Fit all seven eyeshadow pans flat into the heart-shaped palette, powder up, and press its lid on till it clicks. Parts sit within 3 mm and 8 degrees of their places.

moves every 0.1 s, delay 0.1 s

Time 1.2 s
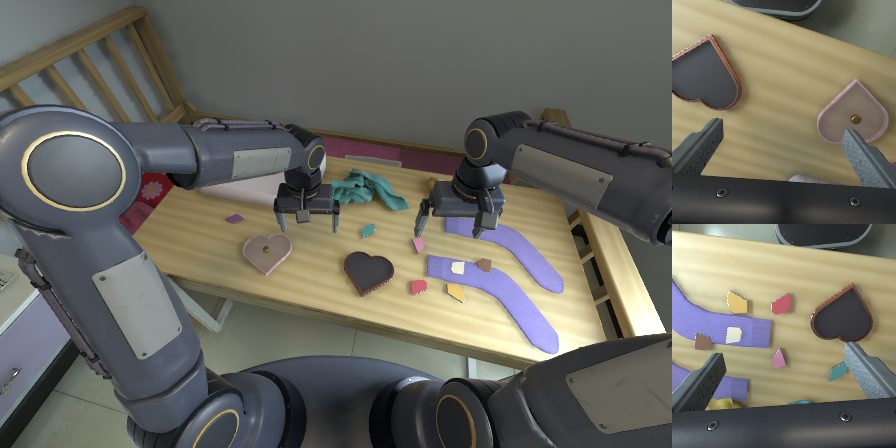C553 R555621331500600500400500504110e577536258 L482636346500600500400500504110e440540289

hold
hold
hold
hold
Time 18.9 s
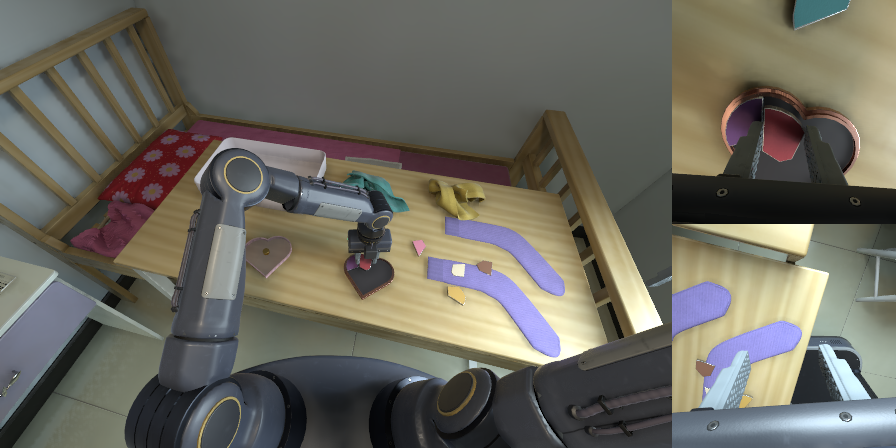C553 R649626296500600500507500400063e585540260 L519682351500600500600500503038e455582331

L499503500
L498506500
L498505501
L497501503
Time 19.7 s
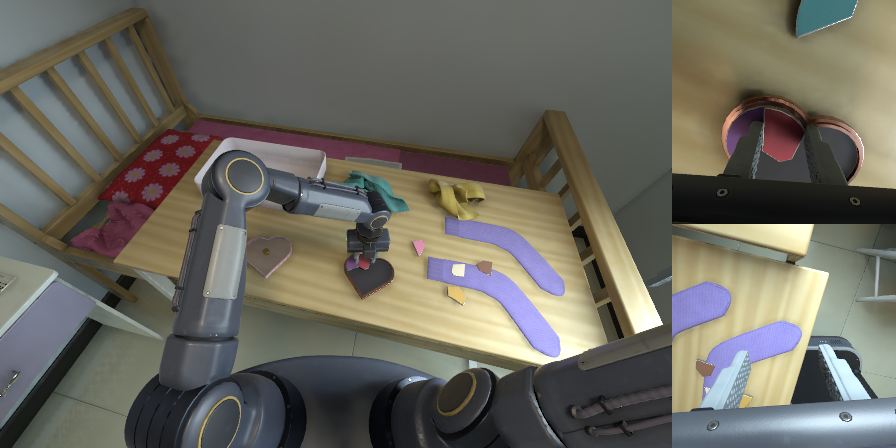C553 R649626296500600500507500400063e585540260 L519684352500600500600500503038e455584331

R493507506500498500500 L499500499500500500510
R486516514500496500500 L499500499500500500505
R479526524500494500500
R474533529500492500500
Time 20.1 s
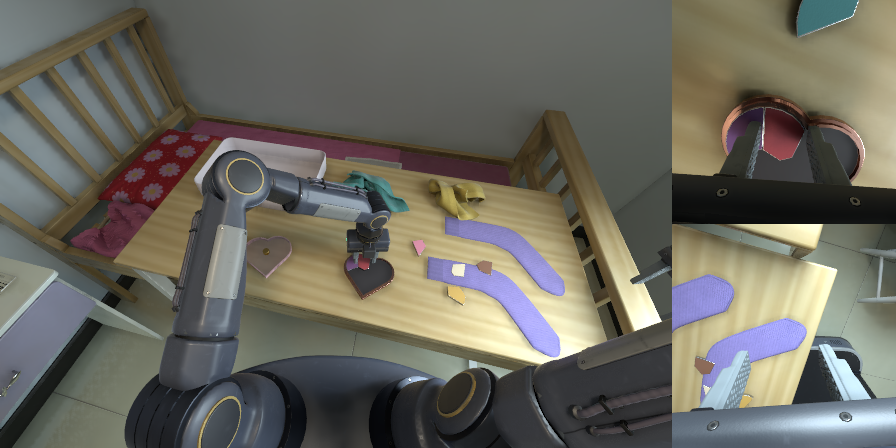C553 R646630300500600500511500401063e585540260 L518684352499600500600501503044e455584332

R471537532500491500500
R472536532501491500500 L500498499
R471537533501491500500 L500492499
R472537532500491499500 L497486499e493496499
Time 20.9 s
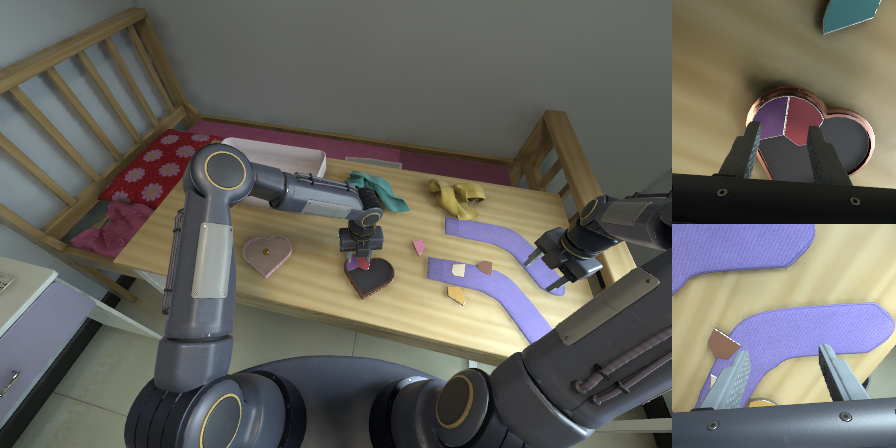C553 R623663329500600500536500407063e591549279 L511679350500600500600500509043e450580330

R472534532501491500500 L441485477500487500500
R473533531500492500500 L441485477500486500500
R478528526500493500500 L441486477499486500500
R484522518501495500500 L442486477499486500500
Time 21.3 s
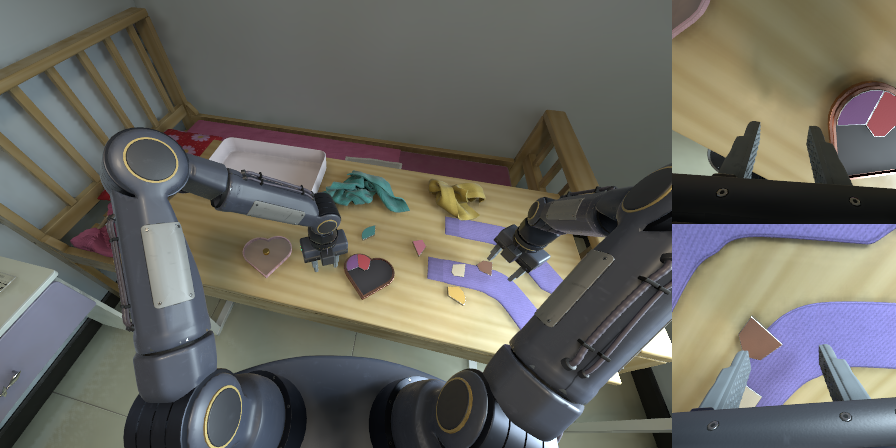C553 R611678342500600499547500412063e592558294 L487673340500600500596500528043e432566320

R491512509501497499500 L441485477500486501500
L440485477500486501500
L442486477499486500500
L442486477499486500500
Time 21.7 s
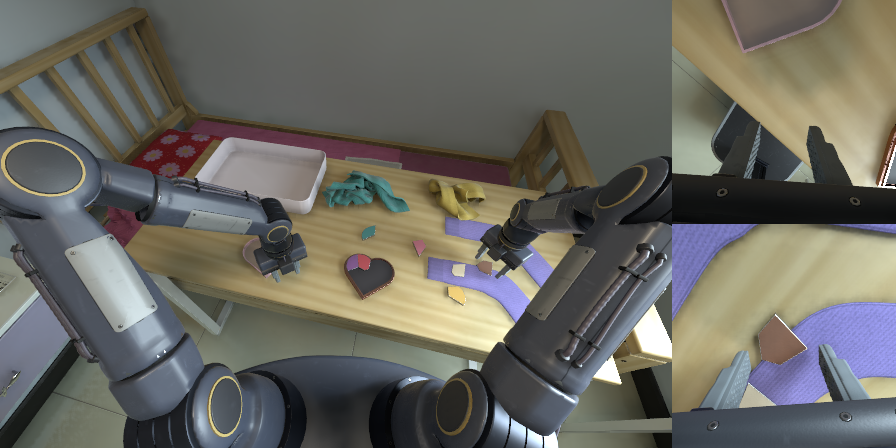C553 R609682346500600500551500414063e591562300 L463667331500600500588500547043e416555304

L441486477500486500500
L441486477500486500500
L442486477500486501500
L442486478500486501500
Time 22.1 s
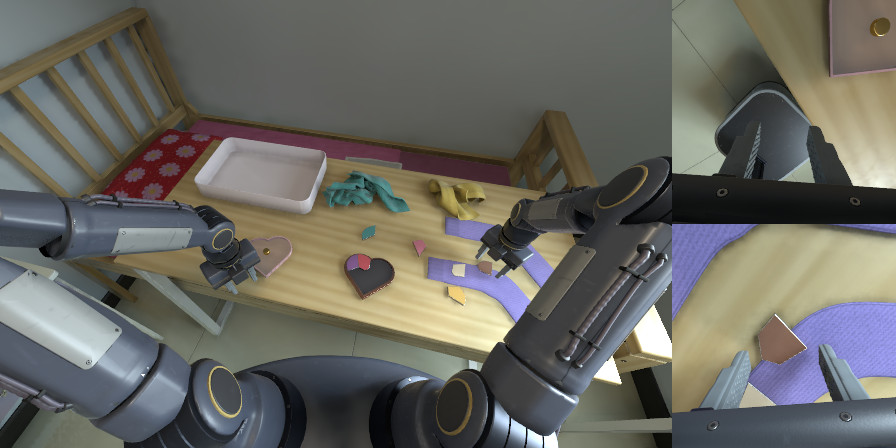C553 R609682346500600500551500414063e591562300 L438661322501600500576499565043e408546281

L441485477499486500500
L442485477499487500500
L442486477500487501500
L444487479500487501500
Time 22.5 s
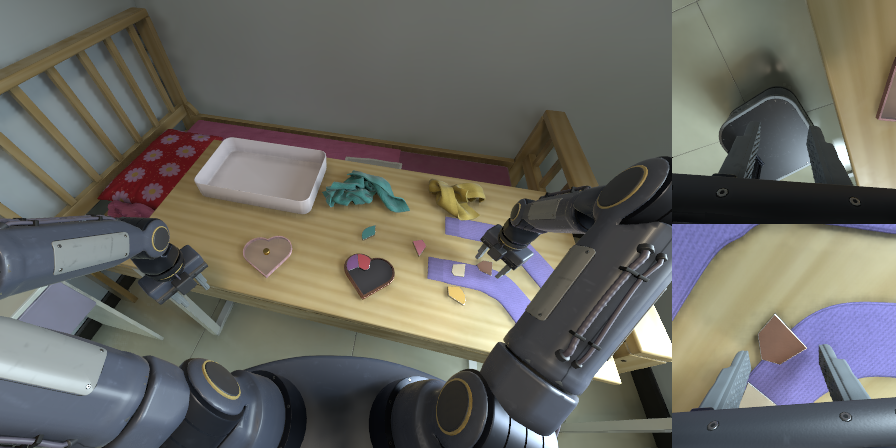C553 R609682346500600500551500414063e591562300 L413655313500600500561500579043e412539262

L454489482500489500500
L467492487500492500500
L483495492
L494498497
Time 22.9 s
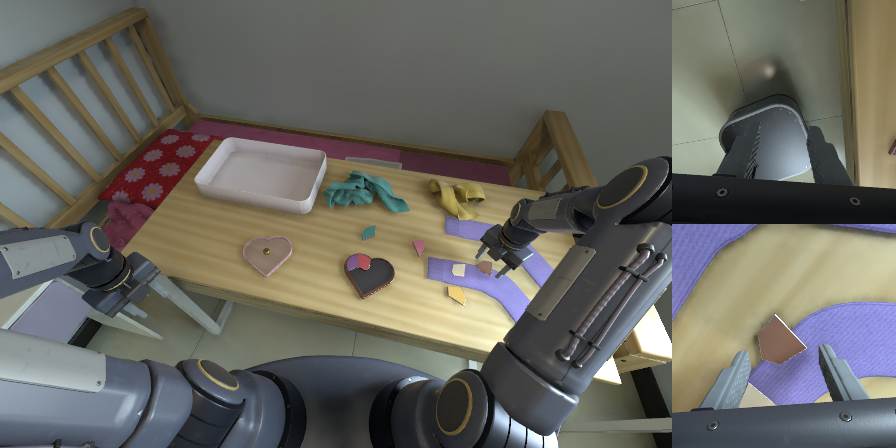C553 R609682346500600500551500414063e591562300 L395651306501600500549500587043e417536256

hold
hold
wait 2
L501500499
hold
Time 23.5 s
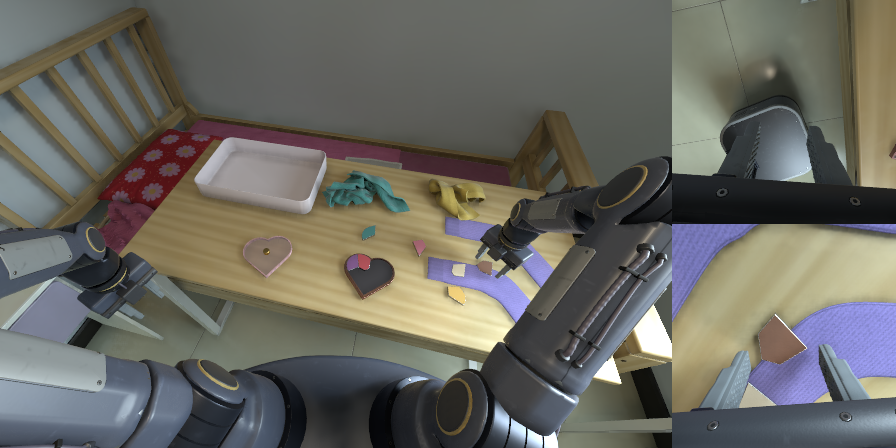C553 R609682346500600500551500414063e591562300 L395651306500600500549500587043e417536256

L501500499
hold
hold
hold
R501508500500501501500
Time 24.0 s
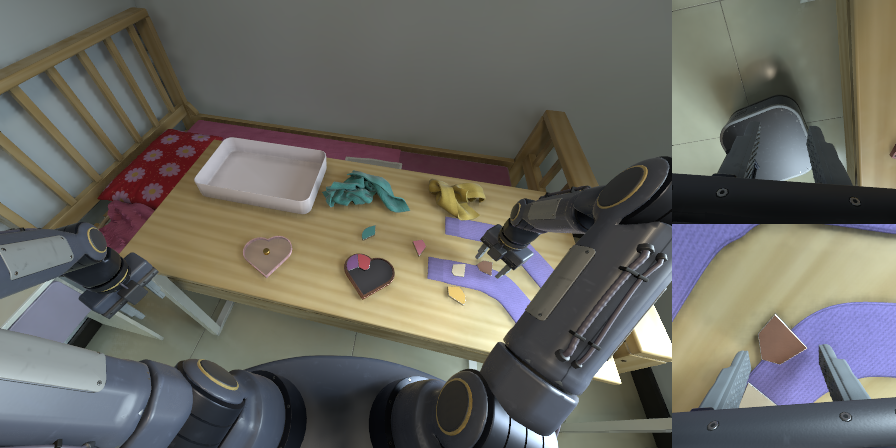C553 R609682346500600500551500414063e591562300 L395651306500600500549500587043e417536256

R502515500
R502513500
R501506499500500500483
R500501499
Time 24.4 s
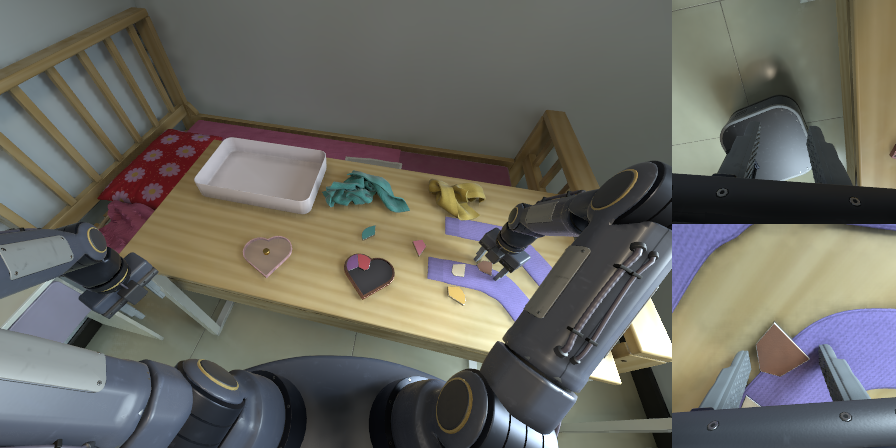C553 R609687346499600500550500413063e593566302 L395651306500600500549500587043e417536256

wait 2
R499500499500500500496
hold
R500499499
R500494499
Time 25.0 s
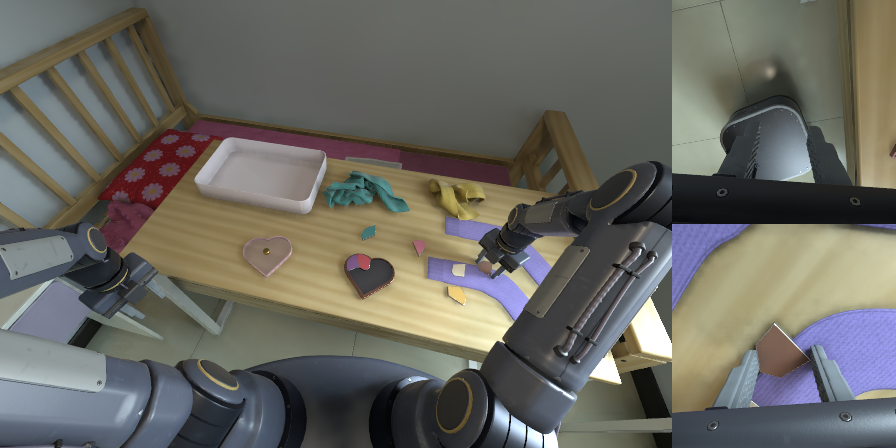C553 R609687346499600500550500413048e593566302 L395651306500600500549500587043e417536256

R498486499500502500500
R486476499500509500500
R473470498500518499500e474474493
R455477497500529499500e464475499
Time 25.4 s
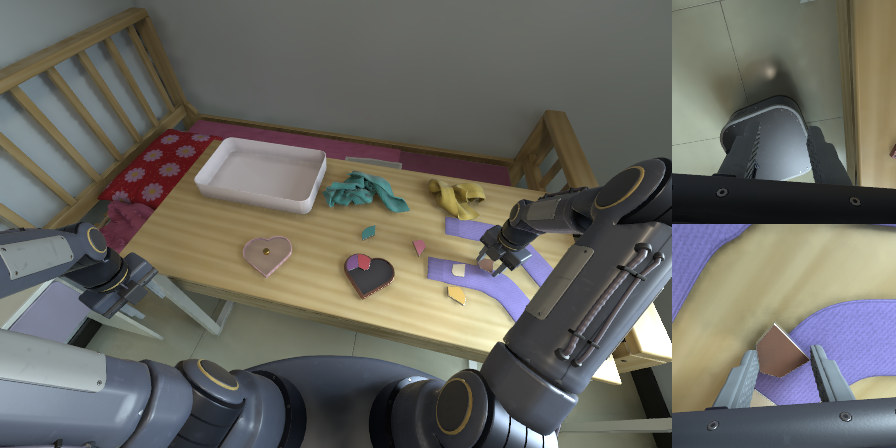C553 R607682346499600500545500411048e590562300 L395651306500600500549500587043e417536256

R441489496500538500500e458480505
R436497495500543500500e454486509
R435499495500544500500e451489509
R437499496500543501500e450492508
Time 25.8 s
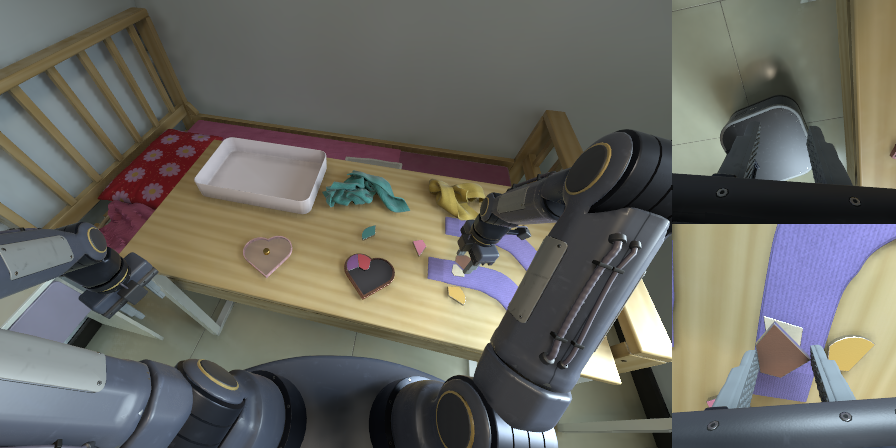C553 R585676345500600500495500400048e573553301 L395651306500600500549500587043e417536256

R435499496500544501500
R436499496500543500500
R435500495500544500500
R437500495500543500500
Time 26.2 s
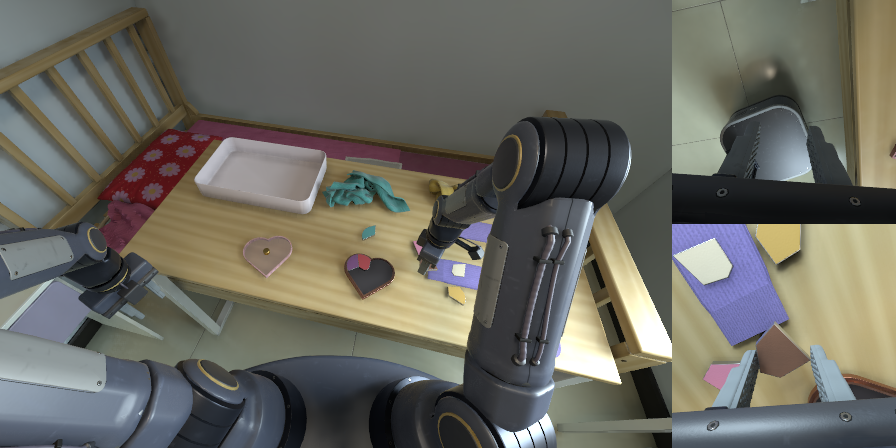C553 R557676344500600500437500423048e551550304 L395651306500600500549500587043e417536256

R436500495500543501500
R437502496500543501500
R439506496500542500500e439513487
R449513496500535500500e447518491
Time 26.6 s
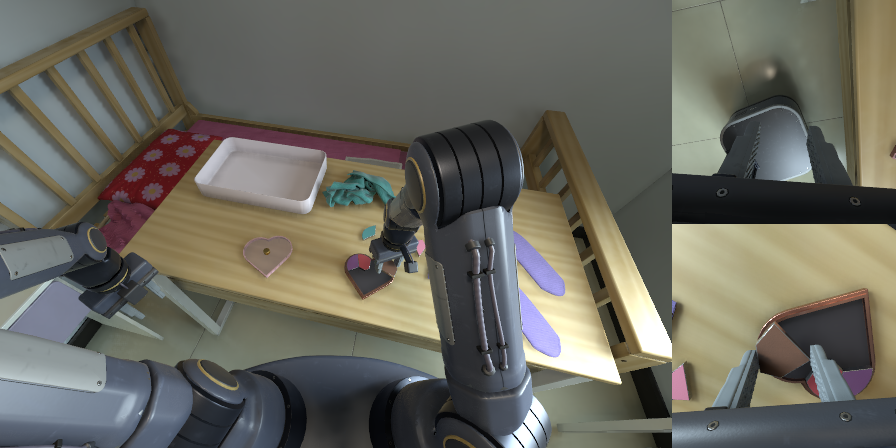C553 R531676342500600500403500475048e526551301 L395651306500600500549500587043e418536256

R464517497501525501500
R482512498501513501500
hold
hold
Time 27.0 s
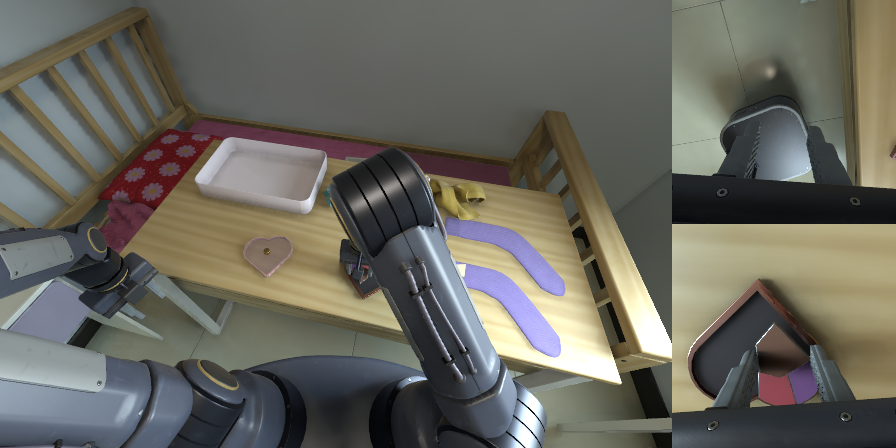C553 R514682341501600500401501514048e510558298 L396651306500600500549500587043e418536256

hold
hold
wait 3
R502499500
hold
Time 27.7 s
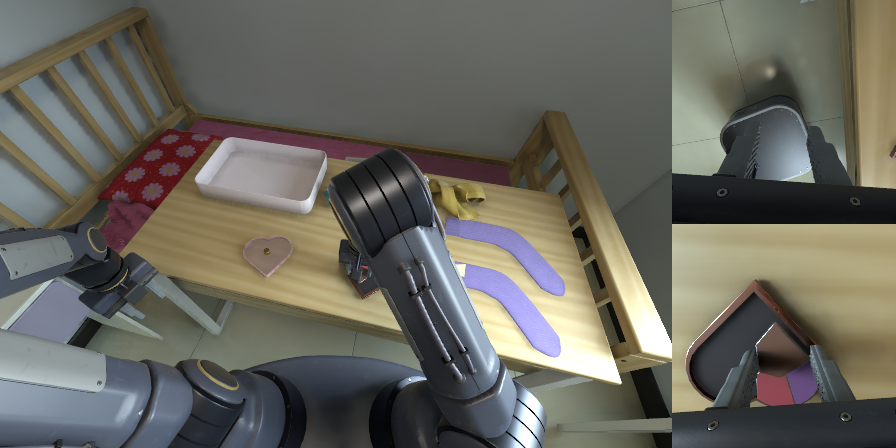C553 R514682341500600500401500514048e510558298 L396651306500600500549500587043e418536256

hold
R500500499
R500500498500501500500
R500500497
R501502497
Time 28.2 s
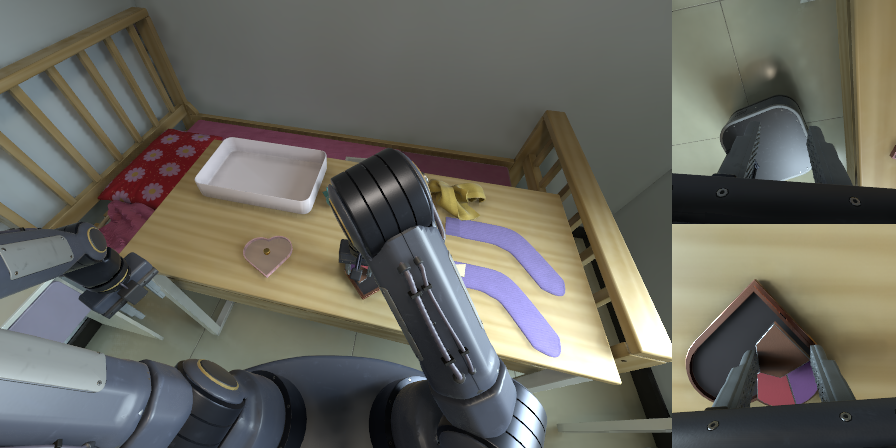C553 R514682341500600500401500514048e509558298 L396651306500600500549500587043e418536256

R501506498
R500506500
R497503503
R496500504
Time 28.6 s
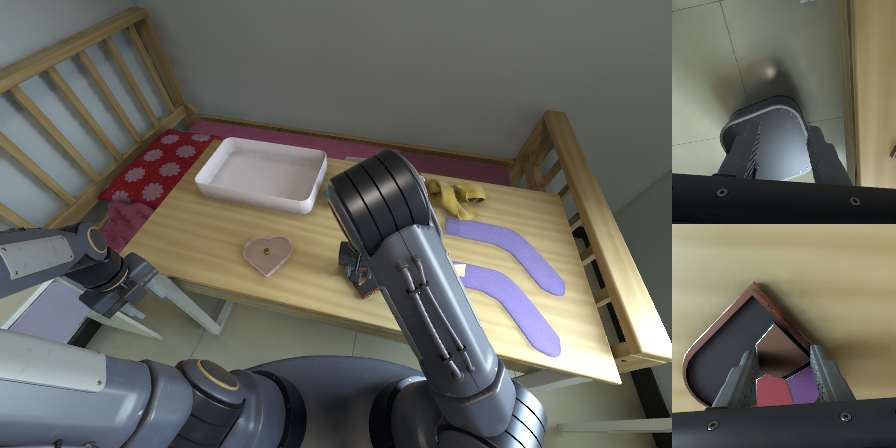C553 R514684341500600500401500515048e509559299 L396651306500600500549500587043e418536256

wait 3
R501500499500500500510
R501500499500500500505
hold
hold
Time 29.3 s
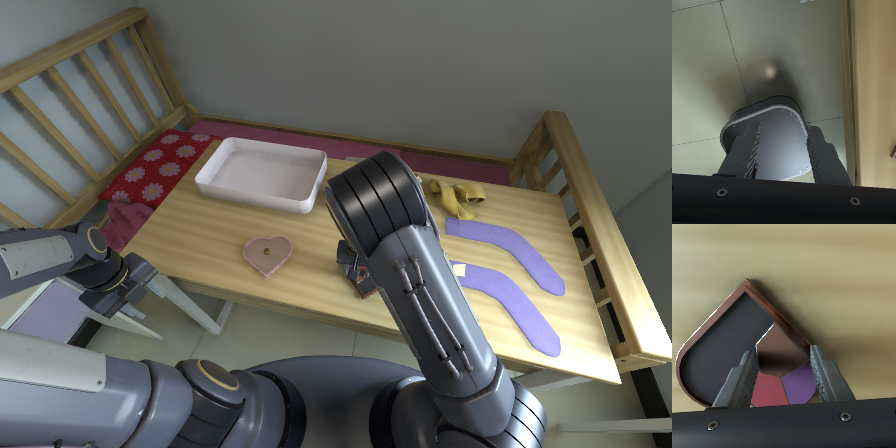C553 R513684342500600500401500515048e509560299 L396651306500600500549500587043e418536256

hold
hold
R501495499
R501489499
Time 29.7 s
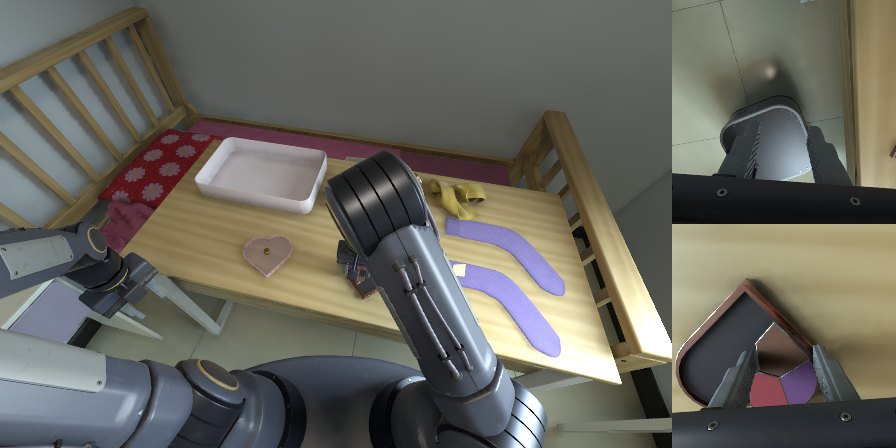C553 R513684342500600500401500515053e509560300 L396651306500600500549500587043e418536256

R507483503500503500500
R519479509500506500500
R534482517500510501505
R549491523500515501500
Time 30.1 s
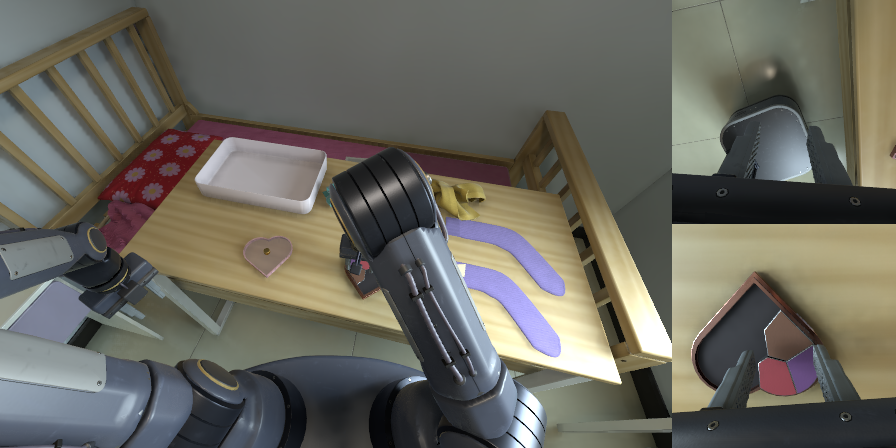C553 R516678344501600500402501519053e511556297 L396651306500600500549500587043e418536256

R558498528500518500500e524508524
R561500530500519500500e523513526
R560501529500518500500
R561504529500518500500
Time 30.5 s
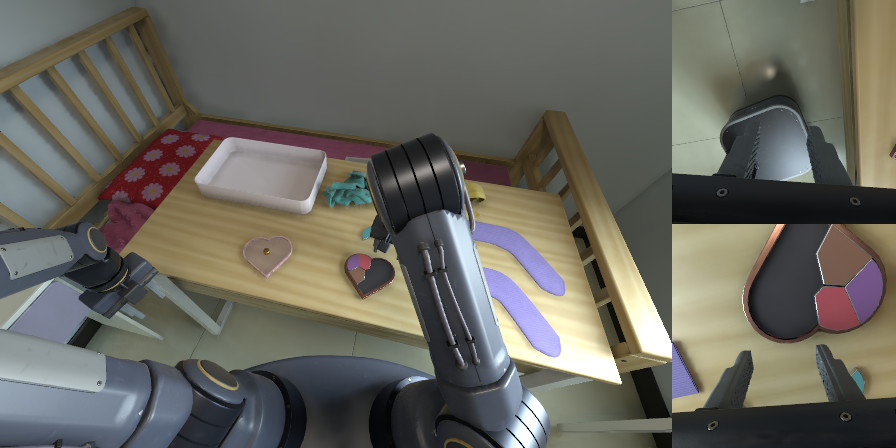C553 R538676355500600500409500542058e521558306 L396651306500600500549500587043e418536255

R553510526500516499500
R541517519501512499500
R525516512501508500500
R511509504
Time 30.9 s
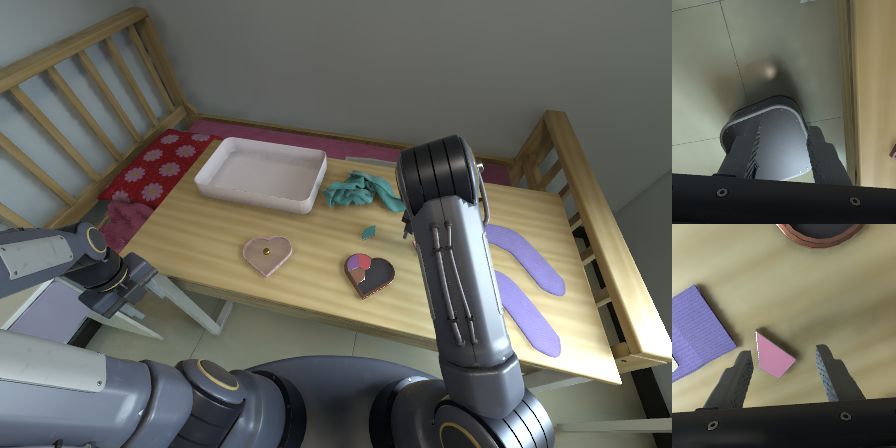C553 R560680366500600499421501561058e532567317 L395651306500600500549500587043e417536255

hold
hold
hold
hold
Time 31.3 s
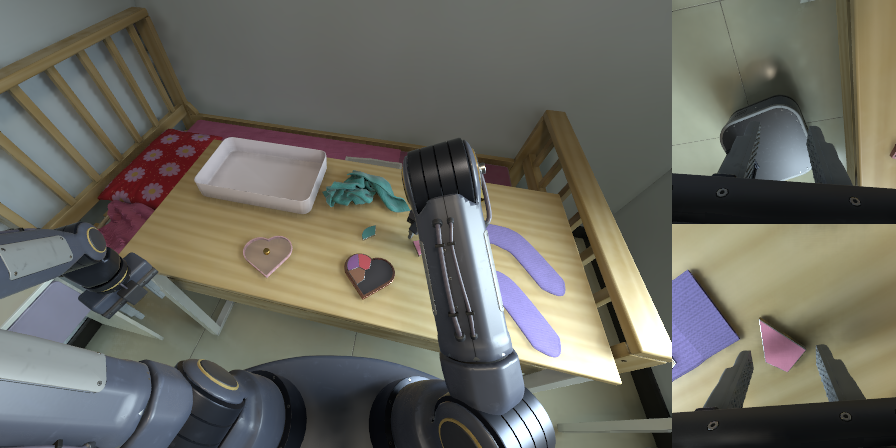C553 R563683367500600500423500564058e534569319 L395651306500600500549500587043e418536255

R500507500
R500513500500499500500
R501512499
R501505499500500500482
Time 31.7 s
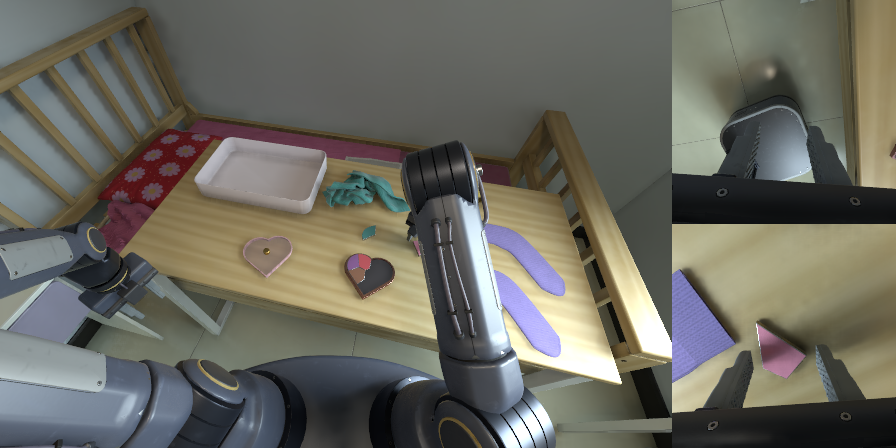C553 R563686367500600500423500563058e534571320 L395651306500600500549500587043e418536255

hold
hold
hold
hold
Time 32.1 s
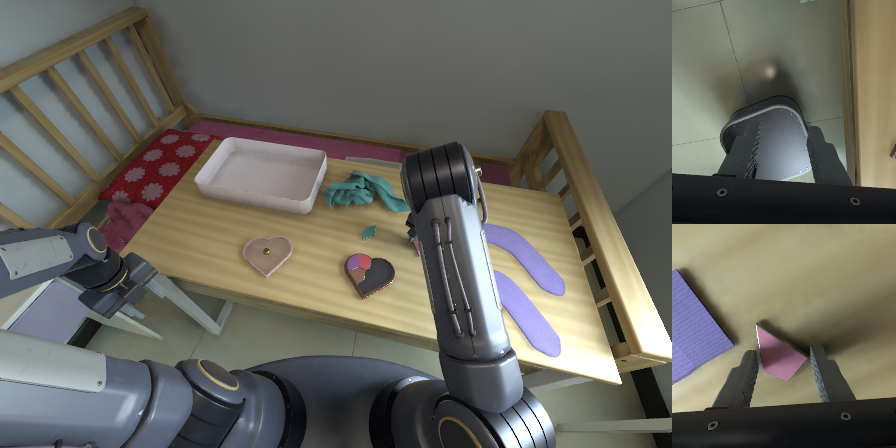C553 R563687367500600499423500563043e535572321 L395651306500600500549500587043e418536255

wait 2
R500494499501500500496
R499487498501498500500
R492476492500489500500
R484470484499478500500
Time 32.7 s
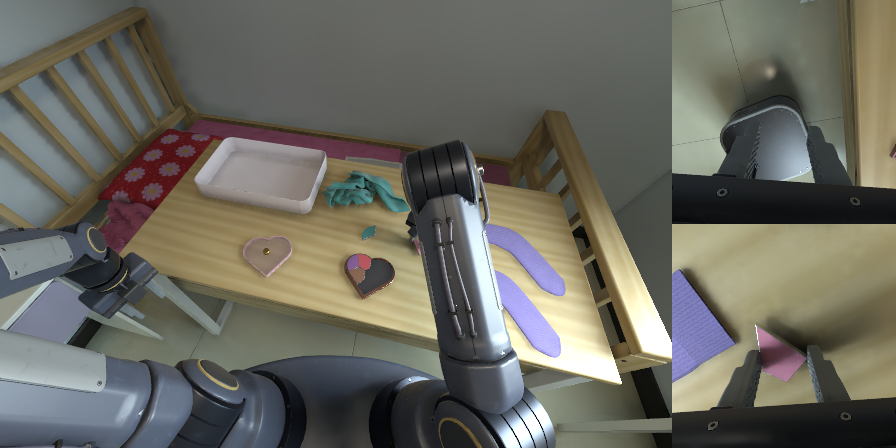C553 R563685367500600500422500563042e534570320 L395651306500600500549500587043e418536255

R472477476500465500500e492472476
R464489468500454500500
R460497465500450500500
R460499465499449500500
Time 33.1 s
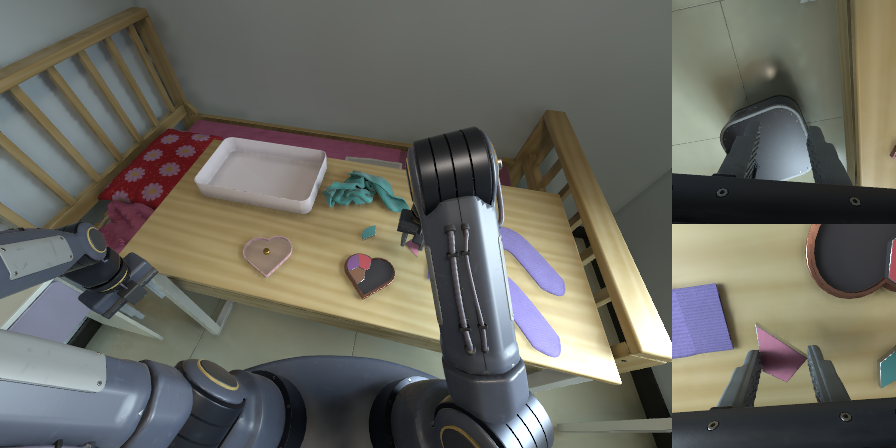C553 R552676358500600500402500519042e532558310 L395651306500600500549500587043e418536255

R460500465499448500500
R460500465500448500500
R460502465500449500500
R462506466500451500500e492495491
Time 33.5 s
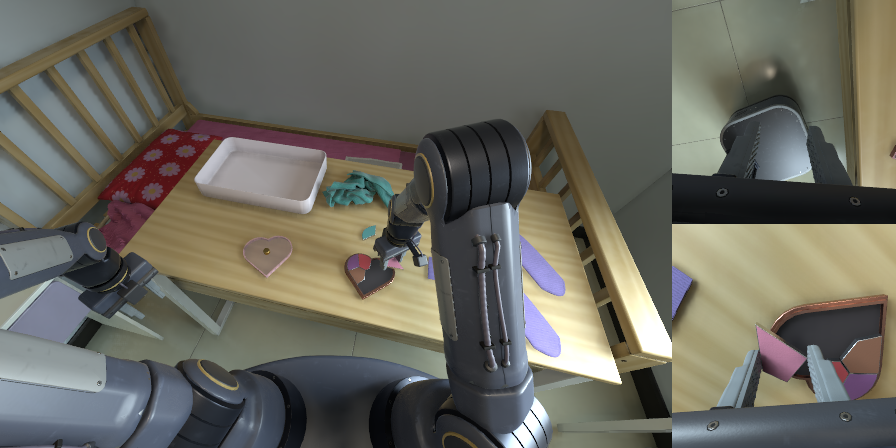C553 R534676343500600500416501446042e532551302 L395651306500600500549500587043e418536255

R468513471499459501500e490502499
R478517480499472501500e491507506
R488513489500484501500e495506506
Re499502503
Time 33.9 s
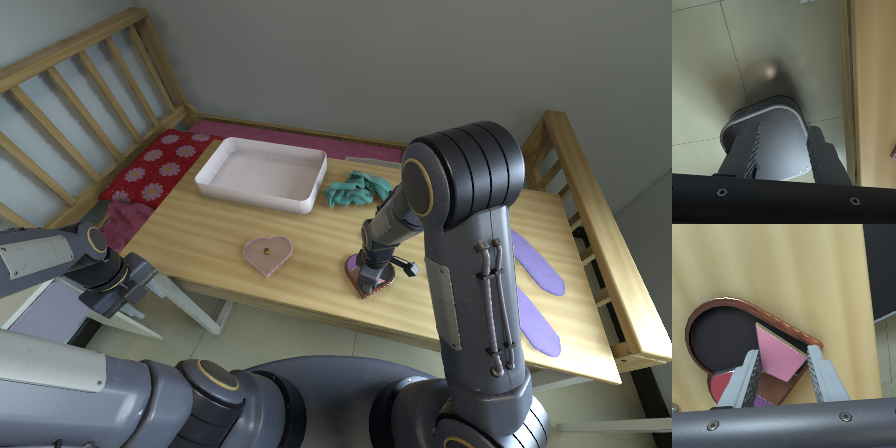C553 R522680333500600500457500410042e528551301 L396651306500600500549500587043e418536256

hold
hold
R500500500500500500500
hold
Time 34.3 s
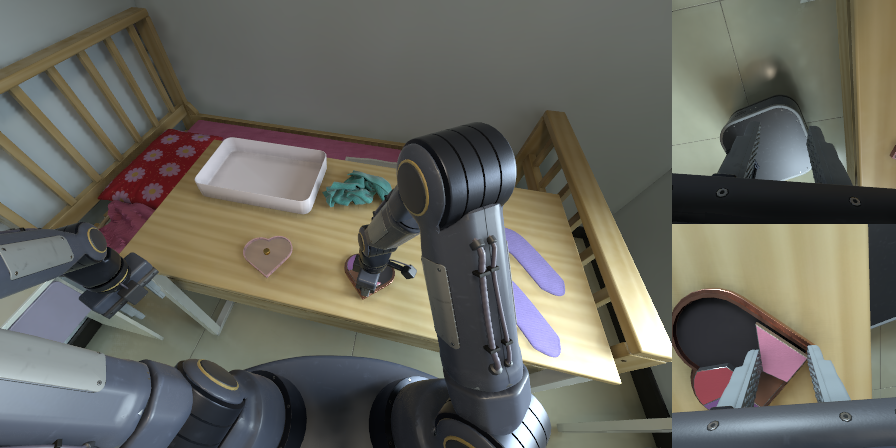C553 R520682331500600500465500406042e528552301 L396651306500600500549500587043e417536256

R501501499
R501502499
R501505499
R500507499
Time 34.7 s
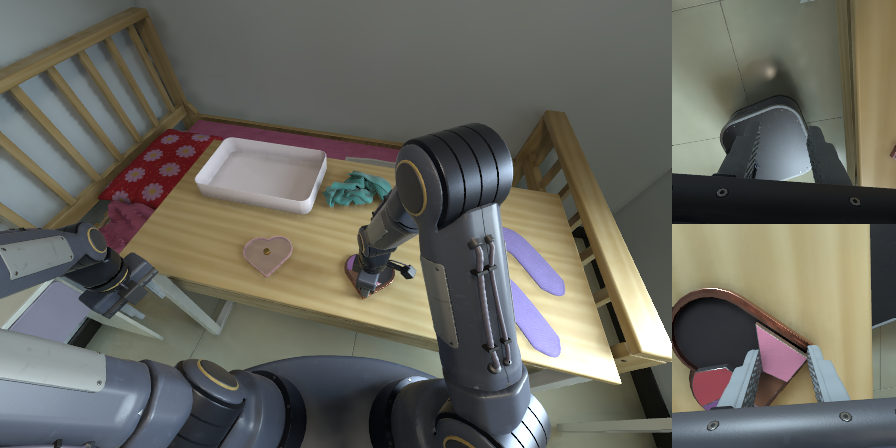C553 R520683331500600500466500406042e527552302 L396651306500600500549500587043e417536256

hold
R501501498
hold
hold
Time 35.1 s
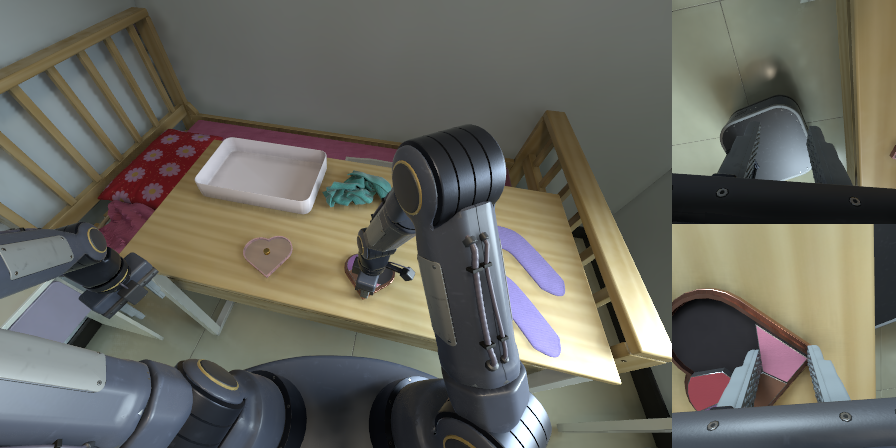C553 R520685331500600500466500406042e527553303 L396651306500600500549500587043e418536256

hold
R500500498
R500500498500500500510
R500500498500500500505
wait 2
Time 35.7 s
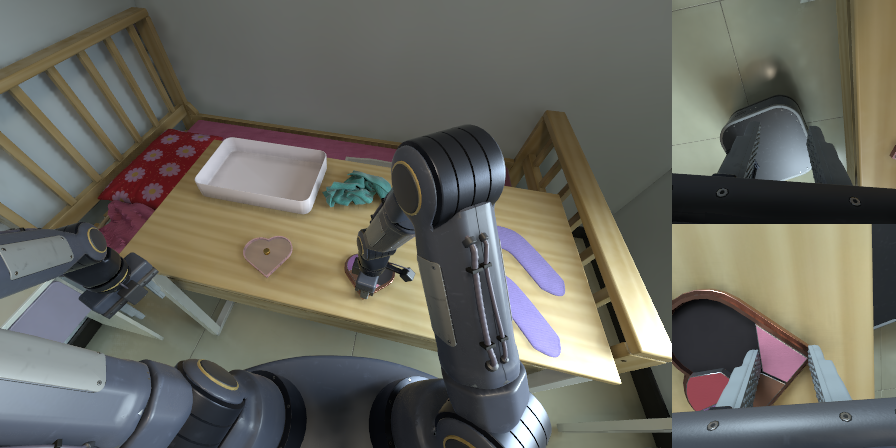C553 R519685331500600500465500406051e527553303 L396651306500600500549500587043e417536256

hold
R501499500
R501498500
R501493499
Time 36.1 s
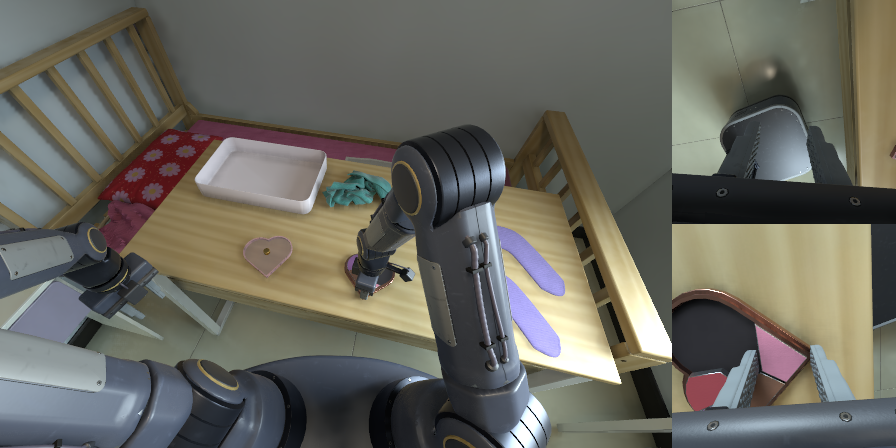C553 R519685331500600500465500406047e527553303 L396651306500600500549500587043e418536256

R502486499
R512479501500498500500
R525477505500496500509
R540485508500494500500
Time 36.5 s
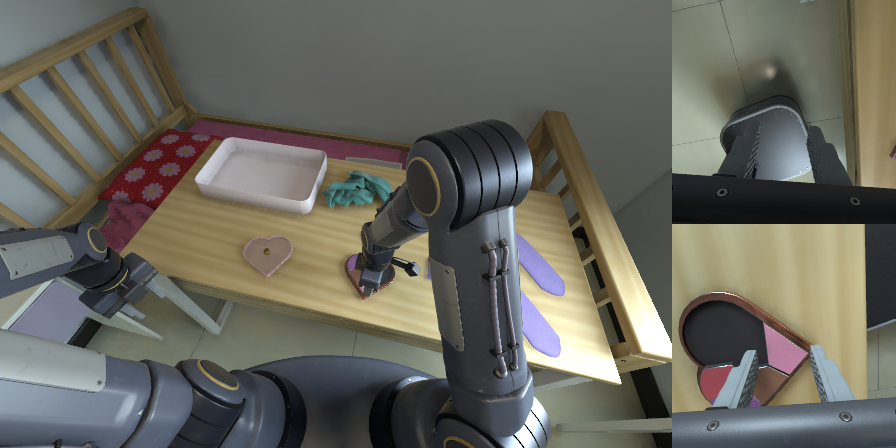C553 R521680331500600500467500406047e530550300 L396651306500600500549500587043e418536256

R550495509500492500500
R556500510500491500500
R557500511500491500500
R557499511500491499500
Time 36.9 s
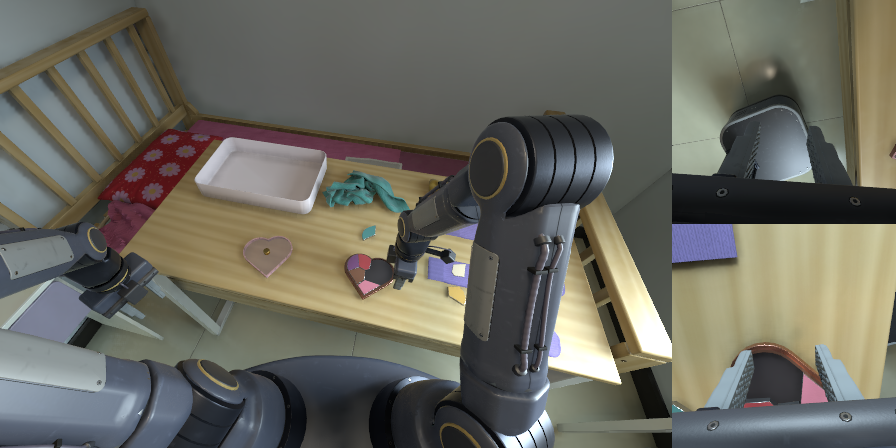C553 R543676335499600500478500402056e546547300 L395651306500600500549500587043e417536256

R557499511501491499500
R555500511501492500500
R556500511500492500500e534508501
R557503511500491500500e531511502
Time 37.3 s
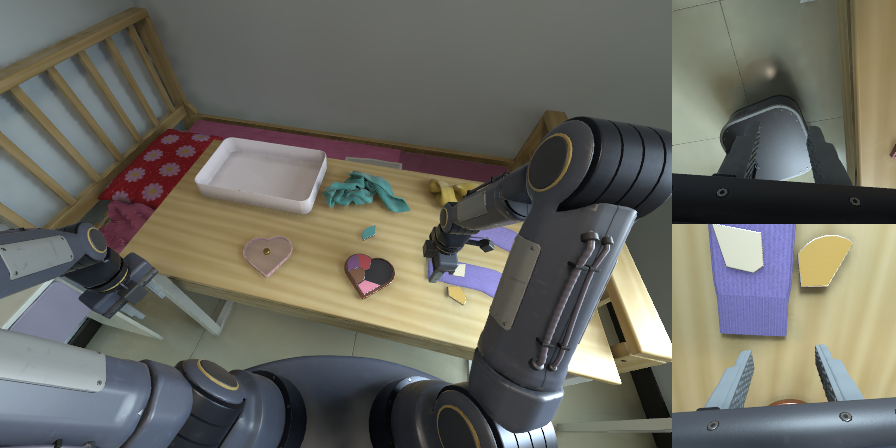C553 R567676341500600500491500400056e563549301 L395651306500600500549500587043e417536256

R553507510500491500500e530514504
R543514508500493499500
R531518506501495499500
R516513503
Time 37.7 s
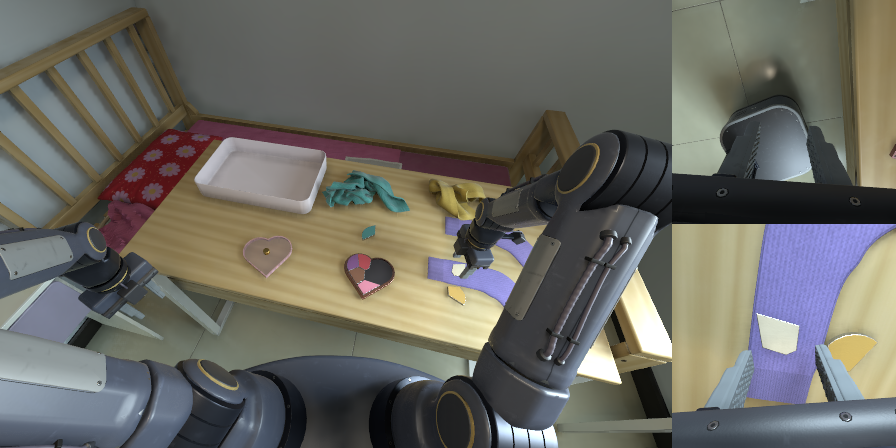C553 R588680345500600500503500400056e575555303 L395651306500600500549500587043e417536256

hold
R500499499500500500500
R499499499
hold
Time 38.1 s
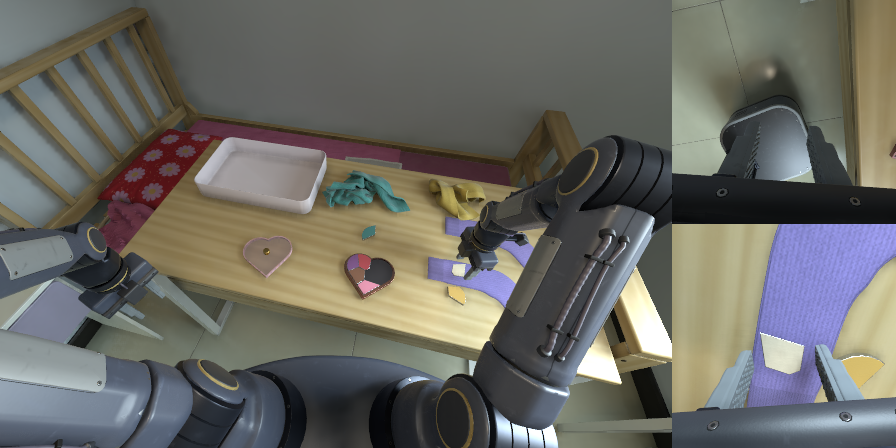C553 R590683345500600500504500400056e578558304 L395651306500600500549500587043e417536256

hold
hold
R499499499
hold
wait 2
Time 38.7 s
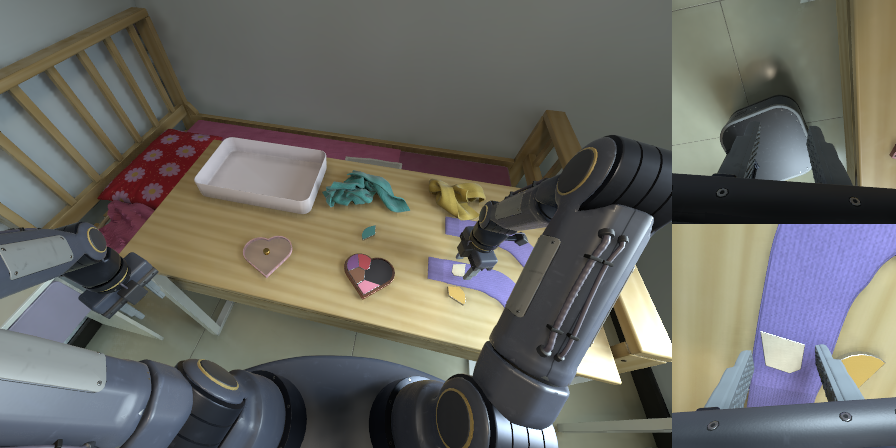C553 R590683345500600500504500400056e578558304 L395651306500600500549500587043e417536256

R500507499
R499513499
R499512499
R500505500500500500483
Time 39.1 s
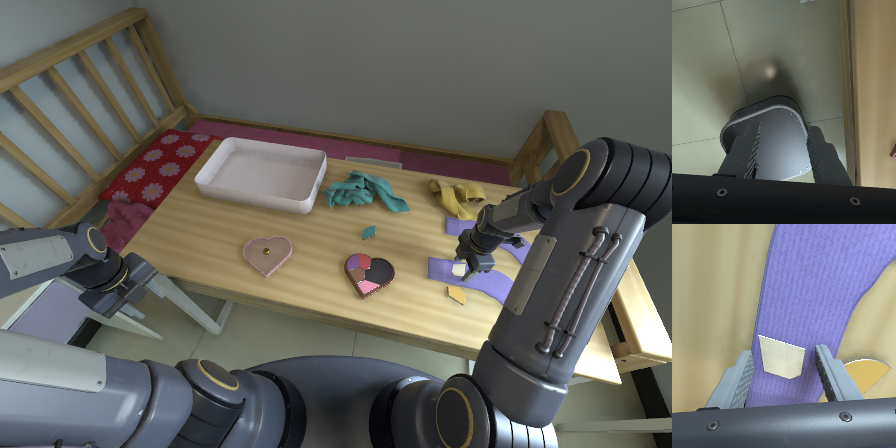C553 R590686345500600500504500400056e579560306 L395651306500600500549500587043e417536255

hold
R500500499
hold
R500499499
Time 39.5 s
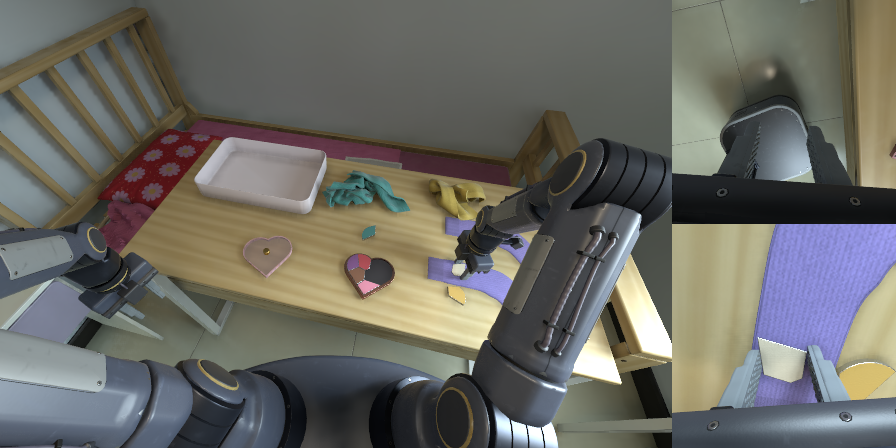C553 R590687345500600500504500400042e579561307 L395651306500600500549500587043e417536256

R500494499
R498487499501501500497
R487477498501508500497
R474470496500518500497
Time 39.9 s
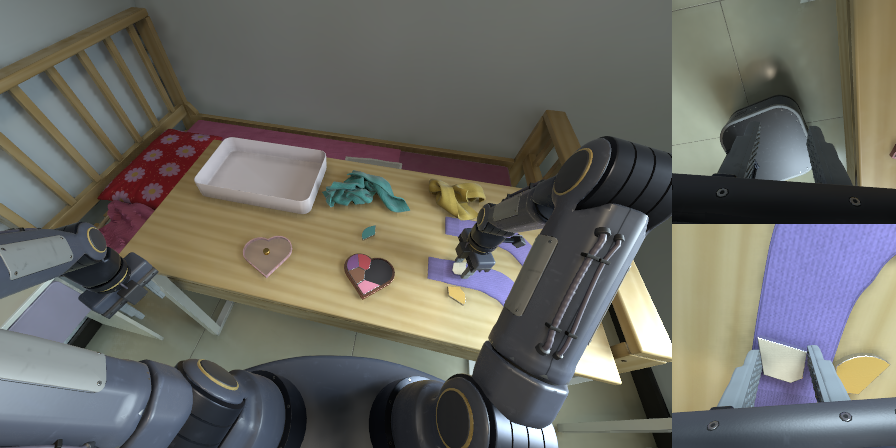C553 R589683345500600500502500400042e578559305 L395651306500600500549500587043e417536255

R456477494500528500497
R444489493500537500500
R439498493499540500500
R437499493499542500500e443495504
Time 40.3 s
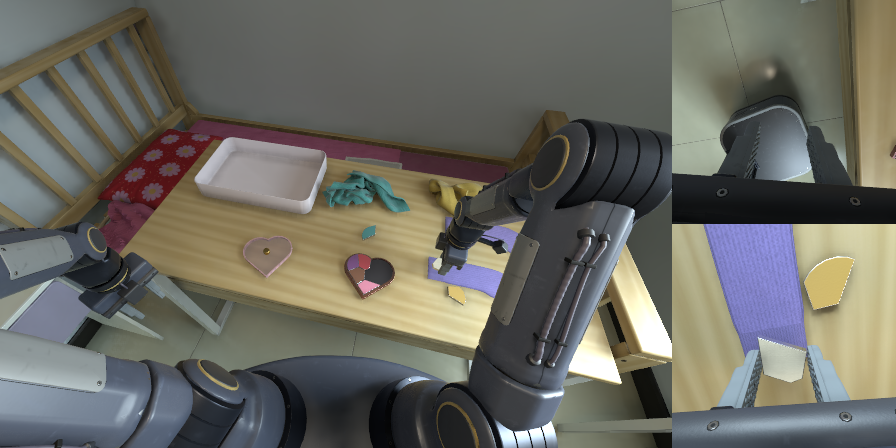C553 R570676343500600500459500409042e565551302 L395651306500600500549500587043e417536256

R437499493500542500500e440497500
R438500492500541500500e441499496
R437503492500542500500e441503493
R440506493500541501500e443508492
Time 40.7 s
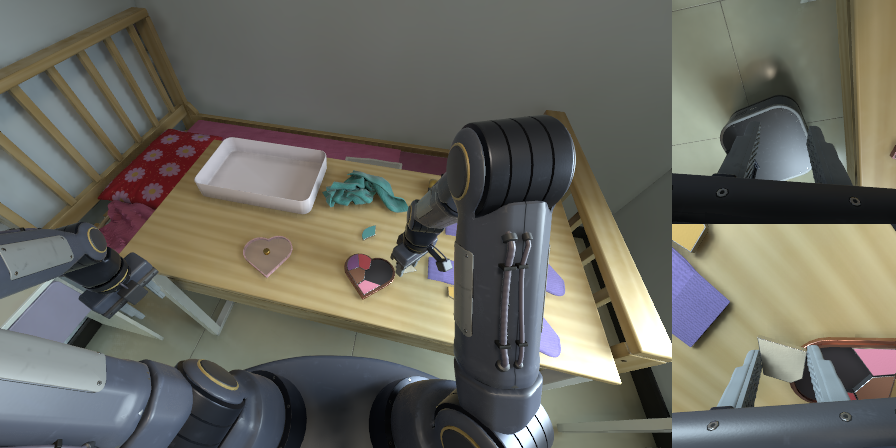C553 R543676340501600500414500449042e540549302 L395651306500600500549500587043e417536256

R452512494501533501500e453512496
R464517495500524501500e465515501
R482513497500513500500e483511503
Re496504502
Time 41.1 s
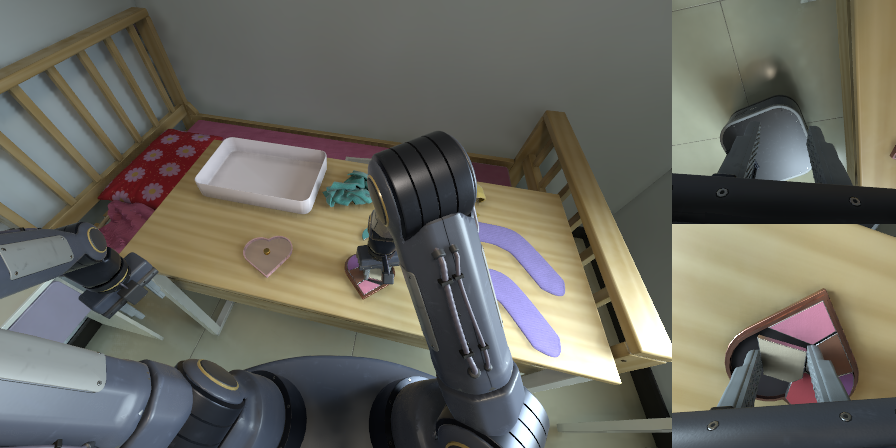C553 R524682338500600499401500490042e520554300 L396651306500600500549500587043e418536256

hold
R501499499500499501500
hold
hold
